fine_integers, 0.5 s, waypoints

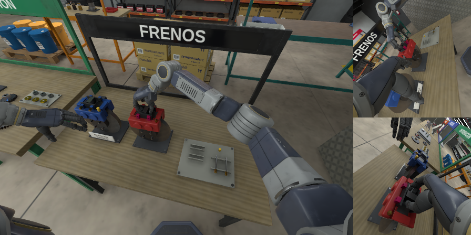R 574 142 264, 0 1 -100, 25 97 1, 29, tips 15 24 124, 24 69 126, 6 69 125, -10 40 59, -22 40 54. L 437 413 276, 11 -13 -99, -35 92 -16, 96, tips 15 12 123, 21 -106 124, 4 -106 125, -13 -107 122, -28 -104 102. Base. Head 0 49. Camera 112 3 743, 66 0 -75, 0 -100 0
57432,14216,26394,-3914,-31129,-132,2948,1470,2435,12427,2355,6903,12578,627,6862,12503,-961,4040,5918,-2154,3990,5420,43676,41331,27642,-5524,29995,-2255,9600,1503,1204,12307,2108,-10568,12423,400,-10622,12530,-1253,-10688,12155,-2813,-10438,10222,0,0,0,8,8499

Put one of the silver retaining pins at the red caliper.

57395,14232,28061,-3914,-31132,-139,3026,1490,2360,12429,2353,6940,12577,625,6892,12501,-961,4043,6382,-2154,3890,5820,43672,41337,27641,-5523,29993,-2254,9600,1503,1204,12307,2108,-10568,12423,400,-10622,12529,-1252,-10688,12155,-2813,-10437,10222,-16,-22,-2,10,8500
